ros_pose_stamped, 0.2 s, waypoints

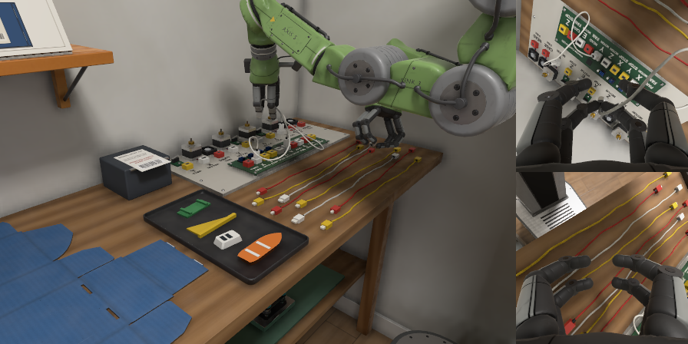R 370 -104 60, -15 50 -86, 58 75 33, 27, tips 18 -22 131, 18 22 131, -18 21 131, -18 -21 131. L 604 64 156, 16 -32 -93, -50 79 -36, 38, tips 19 31 146, 18 -23 146, -18 -10 144, -18 6 142. Base. Camera -28 831 416, 60 -69 -41, -75 -66 1
right_pose: {position: {x: 0.3697, y: -0.1042, z: 0.0603}, orientation: {x: -0.275, y: -0.923, z: -0.224, w: 0.149}}
right_gripper: {position: 0.0271}
right_thumb: {thumb_x: 0.0184, thumb_y: -0.0215, thumb_z: 0.1307}
right_index: {index_x: 0.0184, index_y: 0.0215, index_z: 0.1306}
right_middle: {middle_x: -0.0184, middle_y: 0.0213, middle_z: 0.1311}
right_ring: {ring_x: -0.0184, ring_y: -0.0210, ring_z: 0.1308}
left_pose: {position: {x: 0.6039, y: 0.0635, z: 0.1561}, orientation: {x: -0.269, y: 0.946, z: -0.180, w: 0.035}}
left_gripper: {position: 0.0379}
left_thumb: {thumb_x: 0.0186, thumb_y: 0.0313, thumb_z: 0.1464}
left_index: {index_x: 0.0184, index_y: -0.0227, index_z: 0.1465}
left_middle: {middle_x: -0.0184, middle_y: -0.0104, middle_z: 0.1442}
left_ring: {ring_x: -0.0184, ring_y: 0.0062, ring_z: 0.1424}
base: {forward: 0.0000, left: 0.0000, turn_left: 0.000}

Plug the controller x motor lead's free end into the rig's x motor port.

right_pose: {position: {x: 0.3614, y: -0.1338, z: 0.0591}, orientation: {x: -0.174, y: -0.965, z: -0.162, w: 0.113}}
right_gripper: {position: 0.0270}
right_index: {index_x: 0.0184, index_y: 0.0218, index_z: 0.1307}
right_middle: {middle_x: -0.0184, middle_y: 0.0214, middle_z: 0.1310}
right_ring: {ring_x: -0.0184, ring_y: -0.0208, ring_z: 0.1304}
left_pose: {position: {x: 0.6255, y: 0.0897, z: 0.1525}, orientation: {x: -0.389, y: 0.905, z: -0.171, w: 0.018}}
left_gripper: {position: 0.0381}
left_thumb: {thumb_x: 0.0186, thumb_y: 0.0314, thumb_z: 0.1464}
left_middle: {middle_x: -0.0184, middle_y: 0.0071, middle_z: 0.1345}
left_ring: {ring_x: -0.0184, ring_y: -0.0110, ring_z: 0.1327}
